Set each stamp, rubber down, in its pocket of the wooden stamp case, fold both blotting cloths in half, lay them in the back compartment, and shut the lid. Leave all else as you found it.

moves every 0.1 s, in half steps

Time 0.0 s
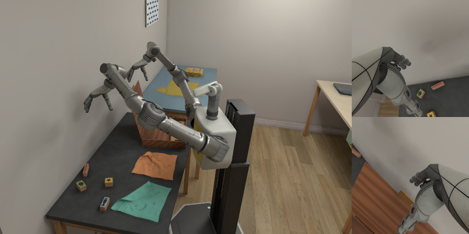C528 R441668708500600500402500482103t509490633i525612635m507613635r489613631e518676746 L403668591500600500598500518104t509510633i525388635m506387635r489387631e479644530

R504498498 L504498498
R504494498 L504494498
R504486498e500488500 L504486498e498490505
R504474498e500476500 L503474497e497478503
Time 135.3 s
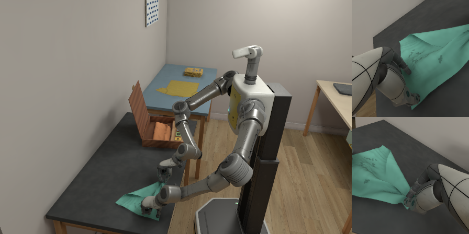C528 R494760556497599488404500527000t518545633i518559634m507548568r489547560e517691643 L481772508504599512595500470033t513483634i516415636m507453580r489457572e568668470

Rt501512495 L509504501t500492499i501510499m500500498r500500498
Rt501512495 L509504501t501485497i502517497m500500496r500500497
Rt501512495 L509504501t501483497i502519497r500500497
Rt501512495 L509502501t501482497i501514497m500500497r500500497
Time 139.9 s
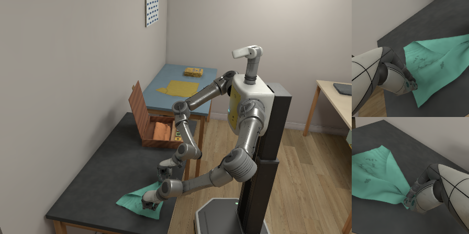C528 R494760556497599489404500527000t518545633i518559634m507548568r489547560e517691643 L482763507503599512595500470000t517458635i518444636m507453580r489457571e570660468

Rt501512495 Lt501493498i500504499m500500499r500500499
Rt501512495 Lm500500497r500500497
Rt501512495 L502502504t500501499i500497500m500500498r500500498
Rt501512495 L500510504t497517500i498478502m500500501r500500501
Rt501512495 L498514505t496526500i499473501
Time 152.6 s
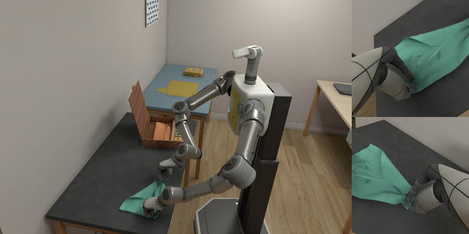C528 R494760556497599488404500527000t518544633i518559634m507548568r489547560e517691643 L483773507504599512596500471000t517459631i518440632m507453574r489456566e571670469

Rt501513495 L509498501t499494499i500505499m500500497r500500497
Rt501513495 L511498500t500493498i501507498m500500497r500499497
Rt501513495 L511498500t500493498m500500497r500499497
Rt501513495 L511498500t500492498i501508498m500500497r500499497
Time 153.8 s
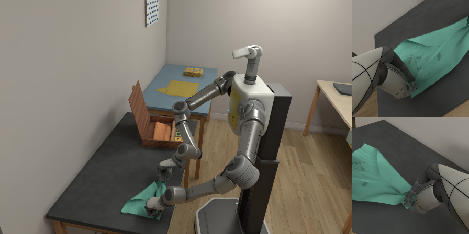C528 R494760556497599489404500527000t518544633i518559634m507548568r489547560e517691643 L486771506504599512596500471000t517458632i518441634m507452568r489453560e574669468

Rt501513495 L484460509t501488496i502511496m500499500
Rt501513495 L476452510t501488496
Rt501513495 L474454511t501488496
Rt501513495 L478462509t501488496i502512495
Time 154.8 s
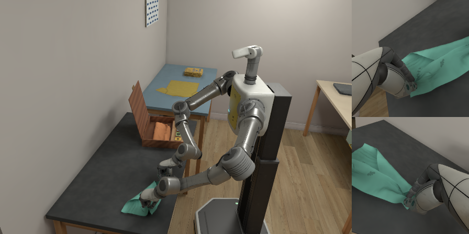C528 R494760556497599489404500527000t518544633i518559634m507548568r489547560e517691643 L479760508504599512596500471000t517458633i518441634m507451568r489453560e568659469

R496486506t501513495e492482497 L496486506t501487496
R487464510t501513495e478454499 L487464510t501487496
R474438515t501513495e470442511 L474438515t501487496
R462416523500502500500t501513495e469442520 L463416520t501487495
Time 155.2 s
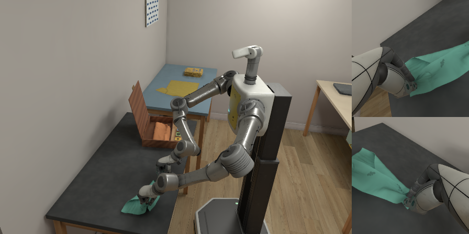C528 R491754558497599488404500527000t518544633i518559634m507548568r489547560e513684644 L476754509503599512596500471000t517458633i518441634m507451568r489453560e566654469

R457404527t501512495e470444526 L459402526t501487495i502513495
R455398528t501512495e471440530 L458396529t501487495e465428519
R458398535t501513495e473444538 L463398535t501487495
R462400549500498500500t501513495e473442553 L468400546500498500500t501487495
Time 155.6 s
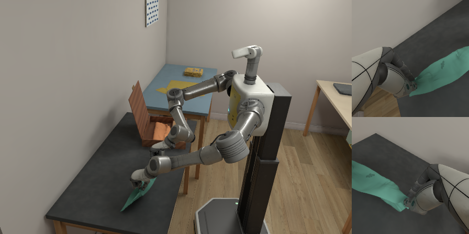C528 R482734564497599488404500527000t518544633i518559634m507548568r489547560e507672652 L467733515503599512596500471000t517458633i518441634m507451568r489453560e561640472

R467410566500494500500t501513495e473448570 L481410562500494500500t501487495
R474418583500492500500t501513495e476450586 L492418577498492501500t501487495
R482430595500490500500t501513495e481456599 L502428591498490501500t501487495
R487436603500490500500t501513495e488458605 L509436598500488500500t501487495
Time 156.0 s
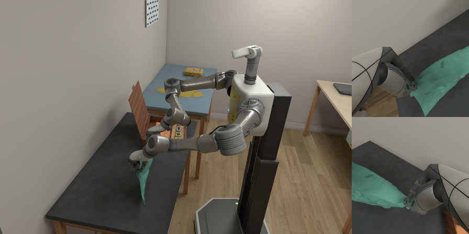C528 R477718577497599488403500523000t518544633i518559634m507548568r489547560e502661670 L464718527503599512597500476000t517458633i518441634m507451568r489453560e559635474

R490442604500488500500t501513495e497464610 L514442600500488500500t501487495
R493446605502488499500t501513495e505462613 L516444600500488500500t501487495
R493446605502488499500t501513495e512464610 L517444601500488500500t501487495
R493448605500488500500t501513495e519464611 L517448601502488499500t501487495
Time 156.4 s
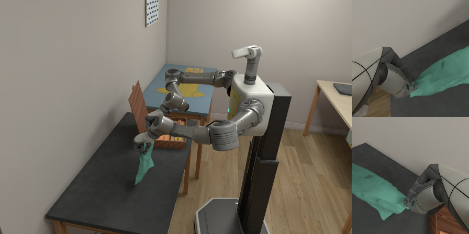C528 R474705601498599488401499514000t518544633i518559634m507548568r489547560e503653694 L467705550501599512599500486000t517458633i518441634m507451568r489453560e552633478

R494452609500488500500t501513495e529480614 L516450604502490499500t501487495
R498458612500490500500t501513495e538488614 L518458608500490500500t501487495
R502466612501492497500t501513495 L517464612500492500500t501487495
R505476613501494497500t501513495 L518476614500494500500t501487495
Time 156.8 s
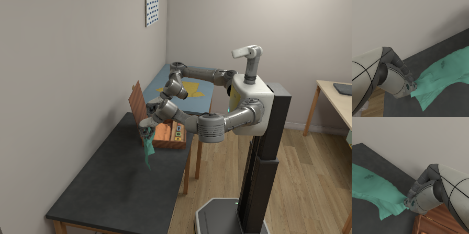C528 R473697621498599487400499507000t518544633i518559634m507548568r489547560e511649718 L470697569500599512600500493000t517458633i518441634m507451568r489453560e540631487

R508484612t501513495 L515482613t501487495e427494573
R511490613t501513495 L515490613t501487495
R514496616t501513495 L516494615t501487495
R514498616t501513495e585480597 L516498615500500500500t501487495
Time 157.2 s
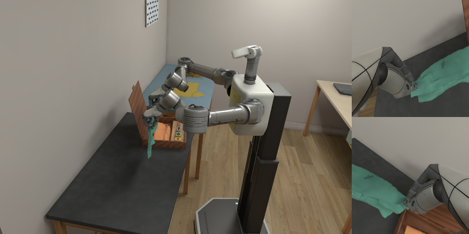C528 R475694647499599487400500505000t518544633i518559634m507548568r489547560e525646739 L473694595500599512600500495000t517458633i518441634m507451568r489453560e525631503

R514500616t501513495e590472584 L516498615t501487495
R515498613t501513495 L515498613t501487495
R517498612t501513495 L517500612t501487495e451500604
R521498611t501513495 L521498611t501487495
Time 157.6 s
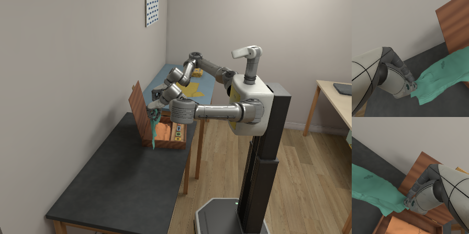C528 R478694671499599487400500505000t518544633i518559634m507548568r489547560e546640756 L476694620501599512600500495000t517458633i518442634m507451568r489453560e514631523

R527500610t501513495 L527498610t501487495
R533502608t501513495 L533500608t501487495
R538500605t501513495 L540500605t501487495e479502609
R544500603t501513495 L546502602t501487495e485500608
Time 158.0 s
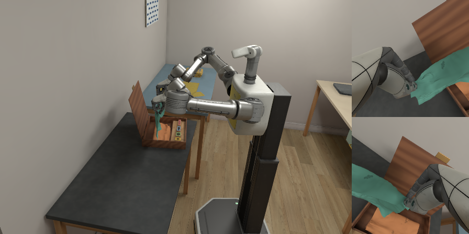C528 R485695695500599488400500505000t518544633i518559634m507548568r489547560e570632766 L482695643501599512600500495000t517458633i518442634m507451568r489453560e507631546

R551502600t501513495 L551502600t501487495e492502608
R557504598t501513495 L557504598t501487495e497506606
R560504596t501513495 L561504593t501487495e504506607
R562502595t501513495 L561504593t501487495e510504605
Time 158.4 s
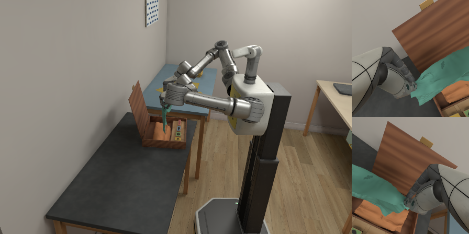C528 R496696716499599488400500505000t518544633i518559634m507548568r489547560e594620767 L494696664501599512600500495000t517458633i518442634m507451568r489453560e507631568

R559516588t501513495 L561516587t501487495
R556536576t501513495 L558536575t501487495
R544550553t501513495 L545550550t501487495
R527550523t501513495 L527550523t501487495
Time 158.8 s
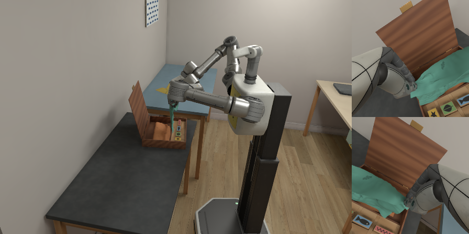C528 R506701731499599488400500505000t518544633i518559634m507548568r489547560e607612764 L504701679501599512600500495000t517458633i518442634m507451568r489453560e510636586

R514538503t501513495 L513538505t501487495
R507518495t501513495 L506518498t501487495
Rt501513495 Lt501487495
Rt501513495 Lt501487495
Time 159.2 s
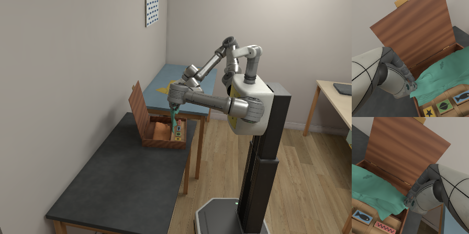C528 R508708732500599488400500505000t518544633i518559634m507548568r489547560e607614764 L506708681501599512600500495000t517458633i518442634m507451568r489453560e510640588

Rt501513495 Lt501487495
R502498499t501513495 Lt501487495
Rt501513495 Lt501487495
R502498495t501513495 L501498493t501486495
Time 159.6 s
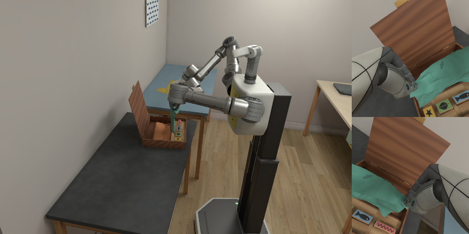C528 R509708733500599488400500505000t518544633i518559634m507548568r489547560e607614764 L507708681500599512600500495000t517458633i518442634m507451568r489453560e510640588

Rt501513495 L501496493t501486495
R502496495t501513495 Lt501487495
Rt501513495 Lt501487495
Rt501513495 Lt501487495
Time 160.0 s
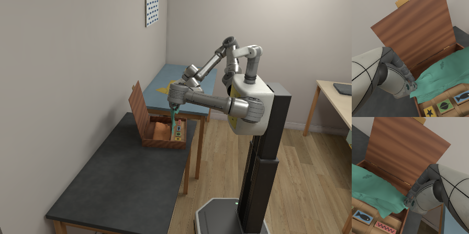C528 R509707732500599488400500505000t518544633i518559634m507548568r489547560e607614764 L506707680500599512600500495000t517458633i518442634m507451568r489453560e510640587

Rt501513495 Lt501486495
Rt501513495 Lt501486495
Rt501513495 Lt501487495
Rt501513495 Lt501487495
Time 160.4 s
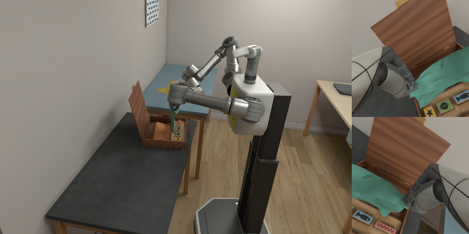C528 R509708732500599488400500505000t518544633i518559634m507548568r489547560e607614764 L506707680501599512600500495000t517458633i518442634m507451568r489453560e510640587

Rt501513495 Lt501487495
Rt501513495 Lt501486495
Rt501513495 Lt501486495
Rt501513495 Lt501487495
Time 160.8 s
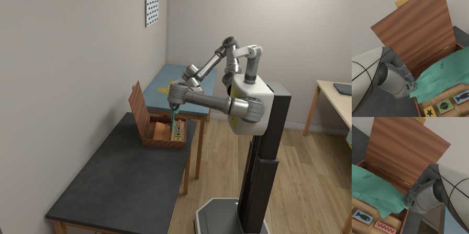C528 R509708732500599488400500505000t518544633i518559634m507548568r489547560e607614764 L506707680501599512600500495000t517458633i518442634m507451568r489453560e510640587

Rt501513495 Lt501487495
Rt501513495 Lt501487495
Rt501513495 Lt501486495
Rt501513495 Lt501486495
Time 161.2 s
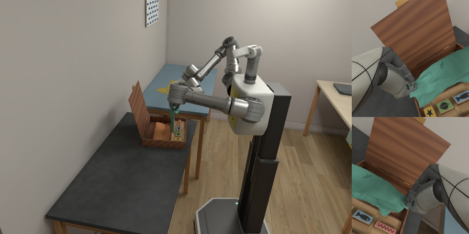C528 R509708732500599488400500505000t518544633i518559634m507548568r489547560e607614764 L506707680501599512600500495000t517458633i518442634m507451568r489453560e510640587

Rt501513495 Lt501487495
Rt501513495 Lt501487495
Rt501513495 Lt501487495
Rt501513495 Lt501486495
